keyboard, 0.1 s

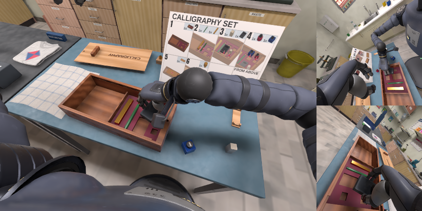R -23 400 260, -2 100 8, -81 -6 58, 44, tips 15 17 124, 24 76 125, 6 76 125, -10 43 56, -22 42 51. L -161 88 299, -1 100 0, -100 -1 -4, 24, tips 16 -27 124, 24 -67 125, 7 -67 125, -10 -40 66, -21 -39 60. Base. Head 16 56. Camera 511, 0 82 57, 100 0 0

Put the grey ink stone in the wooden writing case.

R> a13 f8 s6 q5 x15
